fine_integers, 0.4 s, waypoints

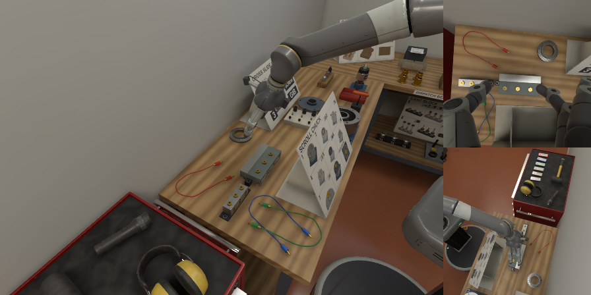R 678 207 253, 33 7 -94, 34 -94 5, 91, tips 0 -65 176, 30 122 159, 0 50 178, -30 122 159. Camera 156 743 783, 61 -44 -66, -61 -79 -4
67833,20676,25295,-30339,-5421,-5406,9122,0,-6467,17592,3034,12231,15920,0,4985,17757,-3034,12231,15919

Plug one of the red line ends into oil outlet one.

69197,24162,19942,-30514,-9029,-3568,5836,0,-4984,17615,3034,12457,15745,0,2985,16006,-3034,12457,15745
